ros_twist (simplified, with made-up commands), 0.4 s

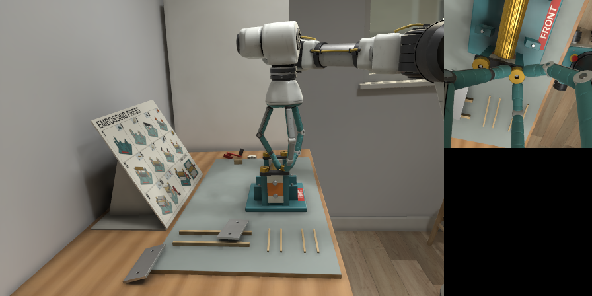R 401 -153 122, 0 1 -100, -91 41 0, 16, tips 0 -16 198, 13 6 199, -11 6 199. Base. Camera 556 721 379, -1 -97 -23, -100 2 -6

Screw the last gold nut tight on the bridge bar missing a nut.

twist: {linear: {x: 0.004, y: 0.000, z: -0.002}, angular: {x: 0.00, y: 0.00, z: -2.16}}
gripper: {position: 0.001}
thumb: {thumb_x: 0.000, thumb_y: -0.004, thumb_z: 0.002}
index: {index_x: 0.004, index_y: 0.002, index_z: 0.001}
middle: {middle_x: -0.004, middle_y: 0.003, middle_z: 0.003}
cmd_vel: {linear: {x: 0.000, y: 0.000}, angular: {z: 0.000}}
